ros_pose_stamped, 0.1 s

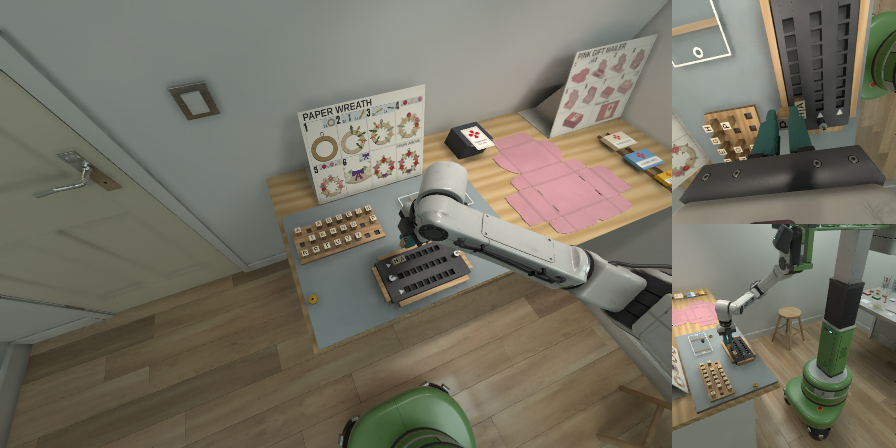R 678 -97 124, 0 0 -100, -100 0 0, 17. Base. Head -20 61. Camera 504 172 671, 46 -17 -87, -34 -94 0
pose: {position: {x: 0.6776, y: -0.0971, z: 0.1240}, orientation: {x: -0.707, y: 0.708, z: -0.003, w: 0.000}}
gripper: {position: 0.0171}
base: {forward: 0.0000, left: 0.0000, turn_left: 0.000}
head: {pan: -0.351, tilt: 1.063}

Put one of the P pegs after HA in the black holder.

pose: {position: {x: 0.6525, y: -0.1087, z: 0.0995}, orientation: {x: -0.707, y: 0.707, z: -0.002, w: -0.002}}
gripper: {position: 0.0101}
base: {forward: 0.0000, left: 0.0001, turn_left: 0.000}
head: {pan: -0.348, tilt: 1.063}
